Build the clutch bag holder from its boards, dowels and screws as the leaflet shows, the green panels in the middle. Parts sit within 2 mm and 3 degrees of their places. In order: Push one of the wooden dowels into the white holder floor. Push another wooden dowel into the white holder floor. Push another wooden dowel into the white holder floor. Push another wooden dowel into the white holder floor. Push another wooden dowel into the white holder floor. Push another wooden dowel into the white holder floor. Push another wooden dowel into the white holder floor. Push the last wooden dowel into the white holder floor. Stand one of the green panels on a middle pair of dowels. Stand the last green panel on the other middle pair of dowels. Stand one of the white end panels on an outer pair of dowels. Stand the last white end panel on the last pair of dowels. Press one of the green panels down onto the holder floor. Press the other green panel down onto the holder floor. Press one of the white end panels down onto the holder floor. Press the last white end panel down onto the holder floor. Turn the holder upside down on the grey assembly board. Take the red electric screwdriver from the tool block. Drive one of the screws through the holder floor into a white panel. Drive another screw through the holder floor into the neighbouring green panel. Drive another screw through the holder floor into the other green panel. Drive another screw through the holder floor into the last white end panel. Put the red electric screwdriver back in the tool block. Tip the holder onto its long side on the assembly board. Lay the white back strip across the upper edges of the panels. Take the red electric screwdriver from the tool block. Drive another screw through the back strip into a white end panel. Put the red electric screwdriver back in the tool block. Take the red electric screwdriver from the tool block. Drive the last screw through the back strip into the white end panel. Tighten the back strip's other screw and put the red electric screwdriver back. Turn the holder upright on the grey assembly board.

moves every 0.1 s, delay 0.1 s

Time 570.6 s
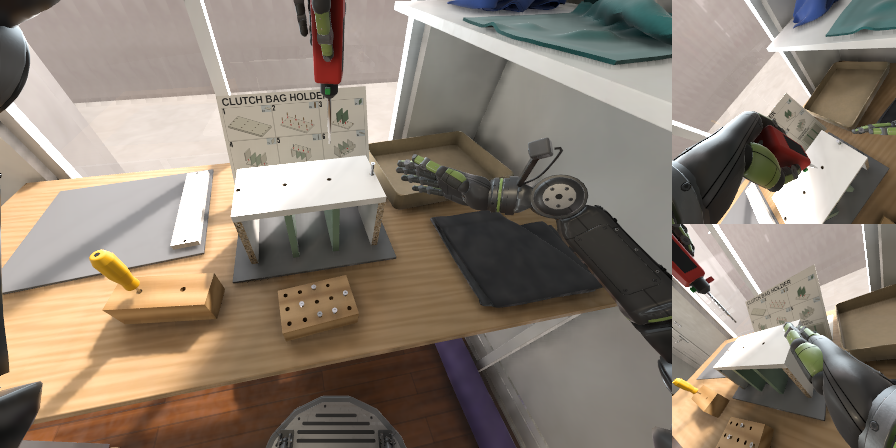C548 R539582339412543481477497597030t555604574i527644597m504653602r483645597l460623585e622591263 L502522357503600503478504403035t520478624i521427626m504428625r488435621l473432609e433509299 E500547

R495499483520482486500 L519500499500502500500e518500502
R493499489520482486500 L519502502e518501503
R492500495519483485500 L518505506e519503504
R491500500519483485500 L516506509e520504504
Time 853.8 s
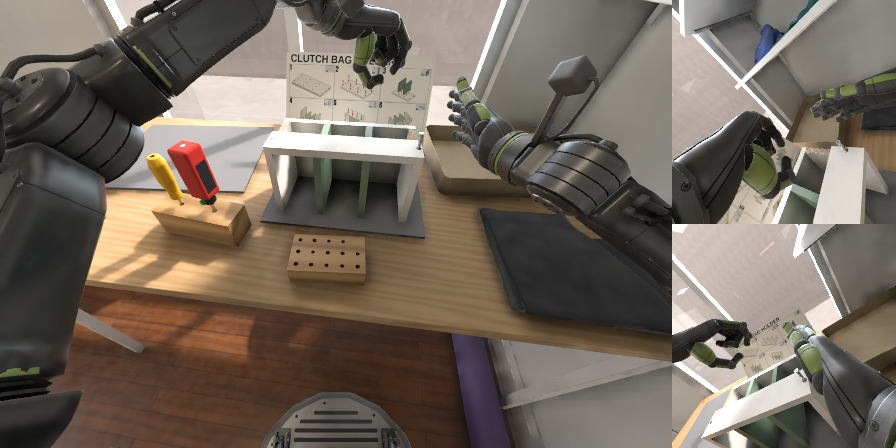C548 R537550351419532549548489587029t556604574i527643596m504653602r482645597l460623585e623571275 L521538372532593518422537450007t518469606i518437608m506456574r491460566l479461559e429531309 E500547

R468493487498492483500t501499500i500500501 L448498482496495504500e458495484
R467495488498492484500t500499500 L447500483497495504500e458496481
R467498488499493484500 L447503483497495504500
R467500487499493484500 L447505483496495504500
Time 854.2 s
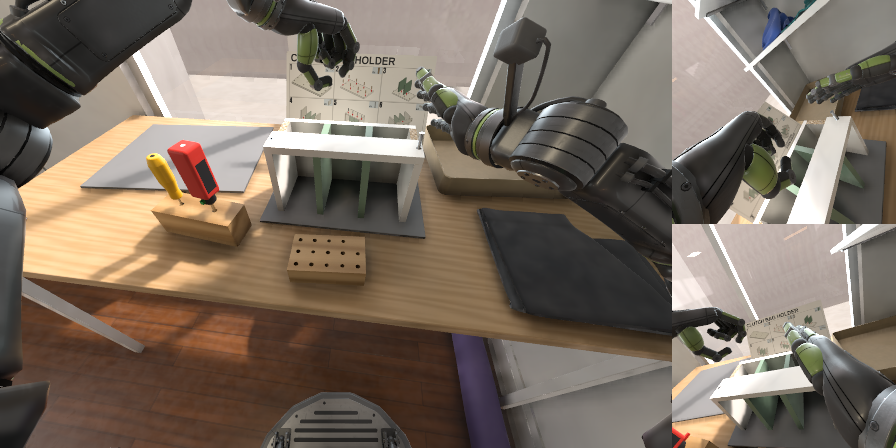C548 R523548346425553539534480592030t555604574i527644597m504653602r482645597l460623585e615564288 L498538365525595516424530442007t518469606i518437608m506456574r491460566l479461559e410530301 E500547

R467502487498493483500t499501500 L448507483496495504500
R468505488498493483500 L450510484496495504500e467506477
R471508489498492483500 L453513485496495504500e471506477
R475511490499492484500t501500500 L460514486496495504500e476507480
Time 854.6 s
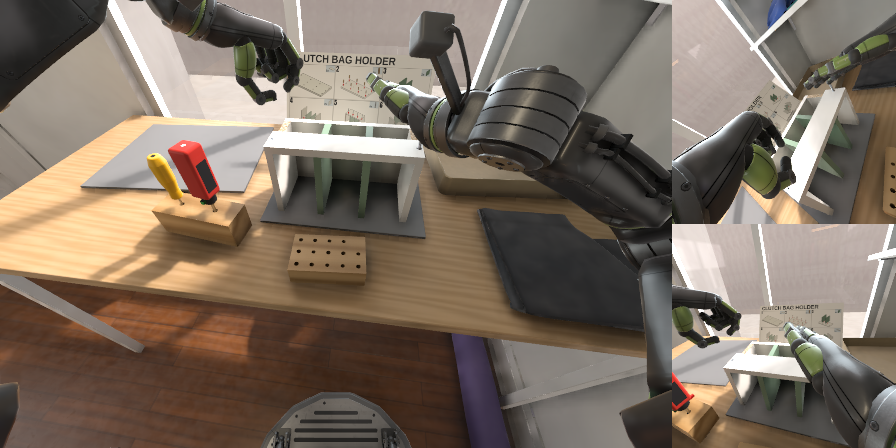C548 R510551340437572530518476596029t555604574i527643597m504653602r482645597l460623585e603557300 L475543358519597512428522434007t518469606i518437608m506456574r491460566l479461559e396533291 E500547

R483511493499494487500 L474515490497496504500e485507487
R491509496499496491500 L487511495498498503500e492504493
R498505498 L496506498
hold
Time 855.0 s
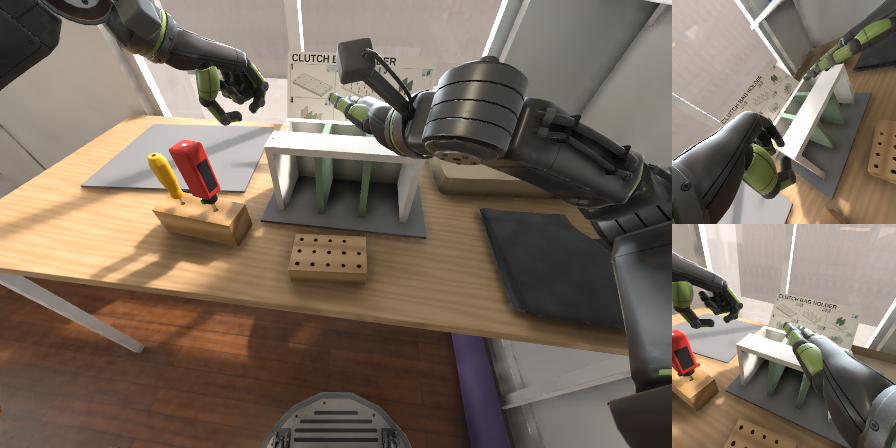C548 R504557338449583524506476597029t556604574i527643597m504653602r482645597l460623585e598554303 L465549355514599509430517430007t518469606i518437608m506456574r491460566l479461559e391535287 E500547

R501499499500500500500
hold
L501498499500499500500
hold
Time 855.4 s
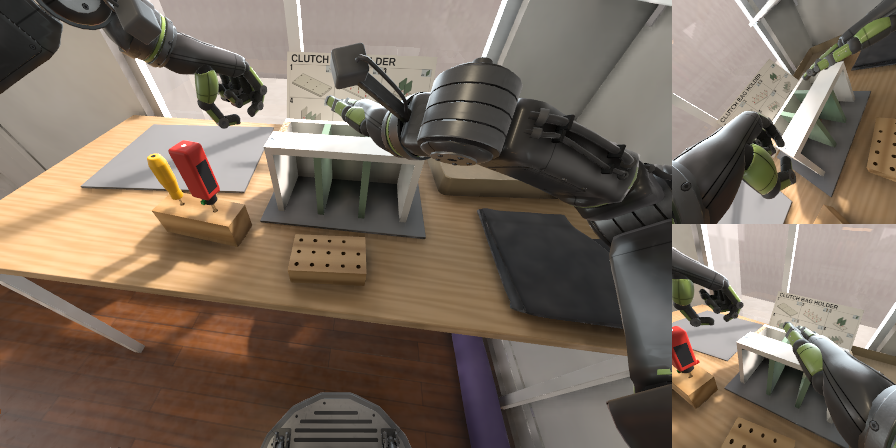C548 R504557338449583523506476597029t556604574i527643597m504653602r482645597l460623585e598554303 L465549355514599509430516430007t518469606i518437608m506456574r491460566l479461559e391535287 E500547

R501499498
R502499498
hold
hold
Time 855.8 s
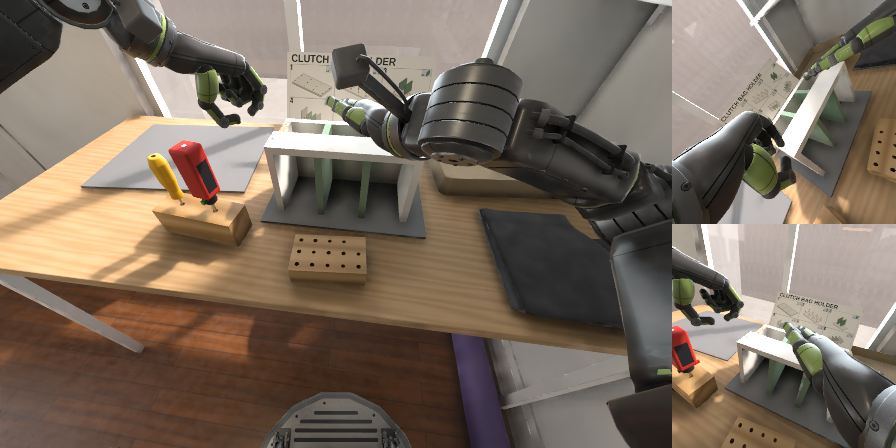C548 R504557338449583524506476597029t556604574i527643597m504653602r482645597l460623585e598554303 L465549355514599509431516430007t518469606i518437608m506456574r491460566l479461559e391535287 E500547

hold
Lt500502502i499497503m500500502
Lt500510512i498487513m499499515r499501507l500500502
Lt500522518i500472517m498482538r499497529l501503517
Lt499535514i501465511m497451546r496466552l498485542
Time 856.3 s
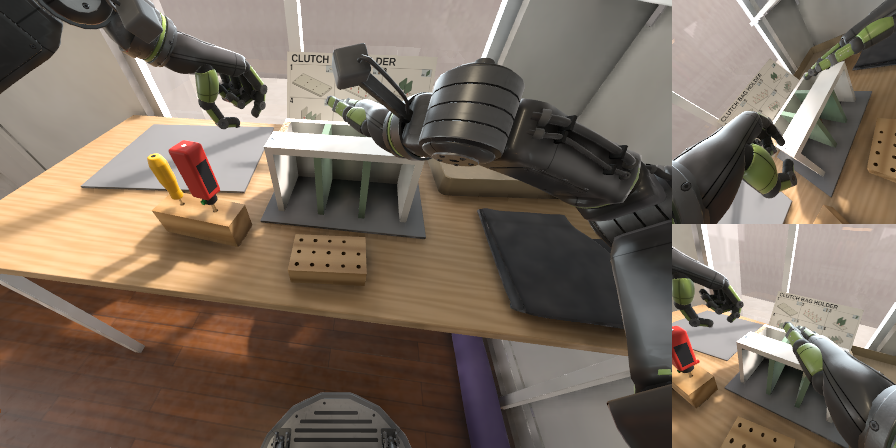C548 R504557338449583523506476597029t556604574i527643597m504653602r482645597l460623585e598554303 L465549355514599509431516430027t518480619i516421622m505454594r490462578l480463565e391535287 E500547

Lt498532505i503476503m499443532r497444546l493451544
Lt498520499i504489499m500463511r497440522l492438523
Li503496499m500481500r501469503l494455500
Li502497499r501485498l499480493
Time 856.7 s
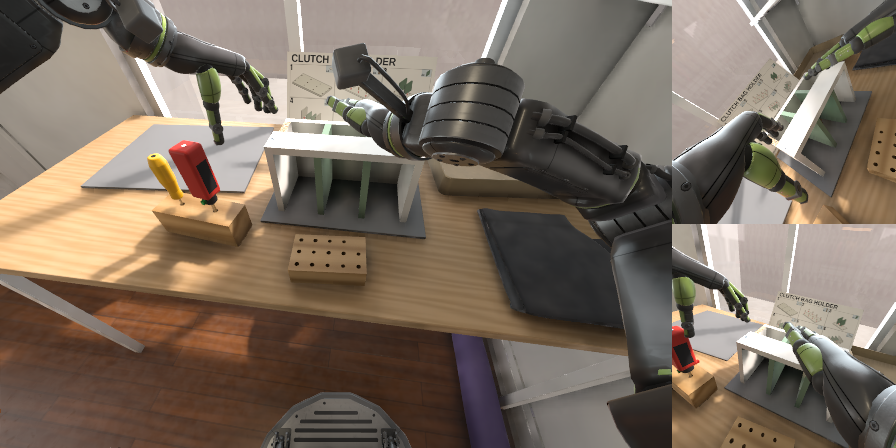C548 R504557338449583523506476597029t556604574i527643597m504653602r482645597l460623585e598554303 L465549355514599509431516430096t516511623i521396625m504399626r486399623l472404606e391535287 E500547

Lr501494499l500491496
Lm500498500
B502497501
B507487506
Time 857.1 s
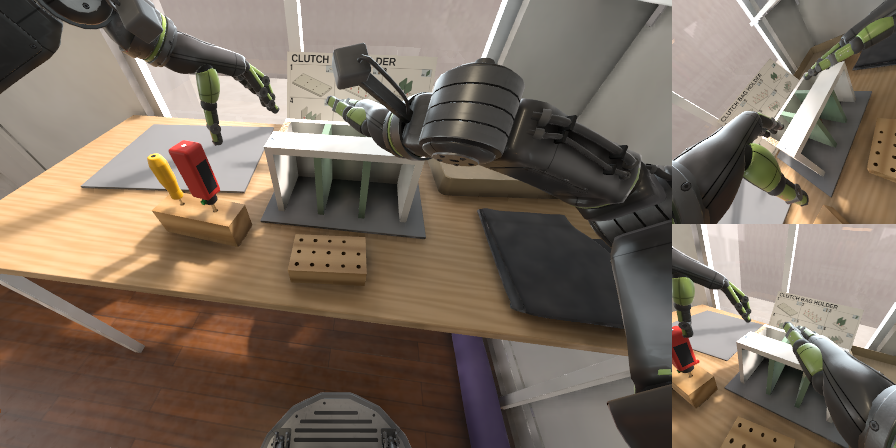C548 R504557338449583524506476597029t556604574i527643597m504653602r482645597l460623585e598554303 L465549355514599509431516430096t516512623i521396625m504394625r487394622l471395602e391535287 E500547

B515474512
B522463517
B525457519
L502500501 B525458519
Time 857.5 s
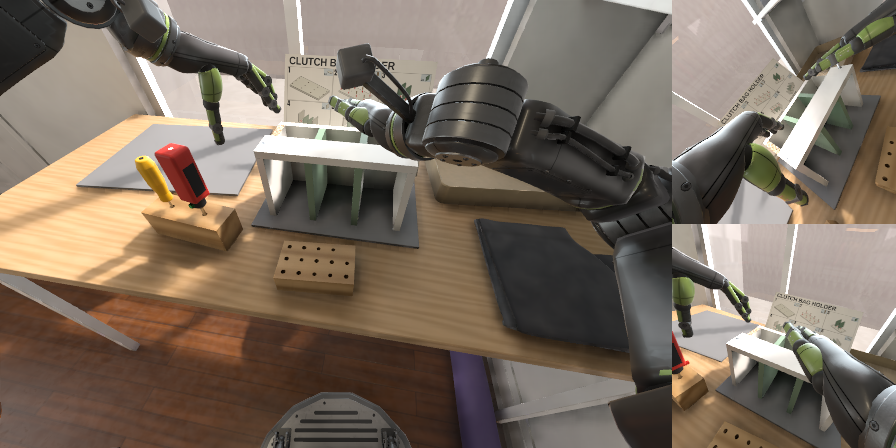C548 R505557338449583524506476597029t556604574i527643597m504653602r482645597l460623585e598555301 L466549355514599509431516430096t516512623i521396625m504393625r487394622l472395602e390535288 E500547

B520466515
B513479510
hold
hold
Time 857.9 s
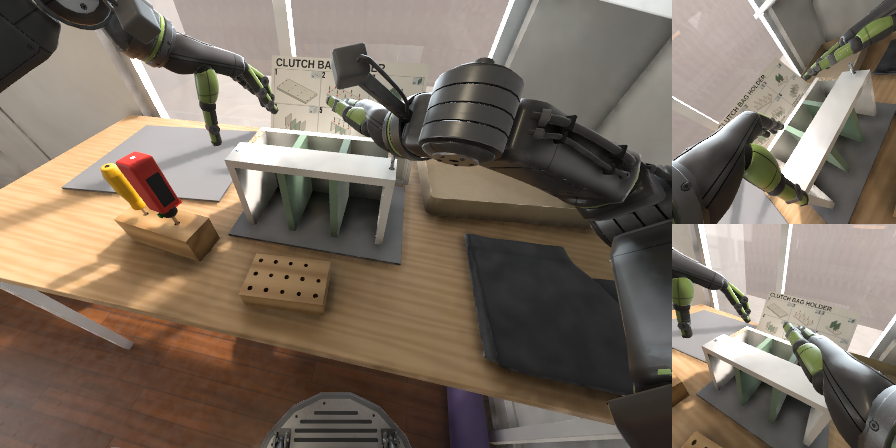C548 R503557337449583523506476597029t556604574i527643597m504653602r482645597l460623585e596554302 L464549354513599509431516430096t516512623i521396625m504393625r487394622l472395602e388535285 E500547

hold
hold
hold
hold
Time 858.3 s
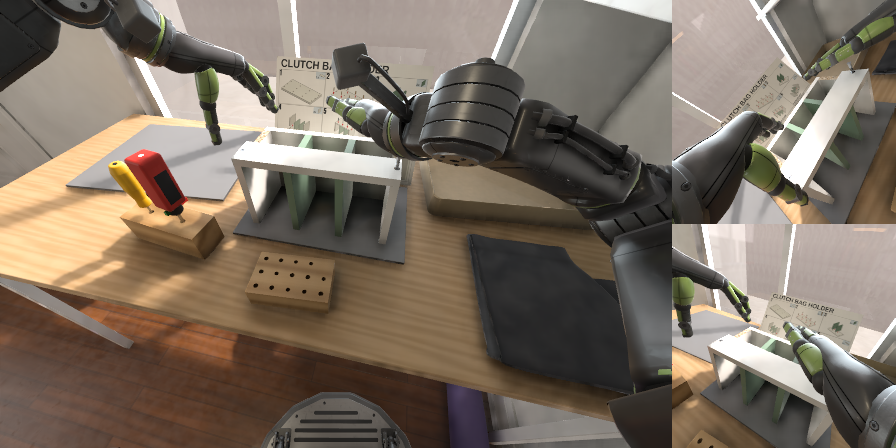C548 R504557338449583523506476597029t556604574i527643597m504653602r482645597l460623585e598554303 L465549355514599509431516430096t516512623i521396625m504393625r487394622l472395602e391535287 E500547

hold
hold
hold
hold
